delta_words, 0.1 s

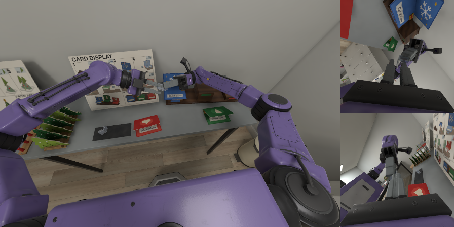R -23 369 408, -87 -9 -48, -44 57 69, 0. L -53 357 371, 86 48 14, 27 -68 69, 19. Base. Camera 577, 0 83 56, 100 0 0

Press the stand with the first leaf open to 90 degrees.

R up 1 tipaway 0 open 1 L left 5 up 3 near 1 tipaway 0 B500500500
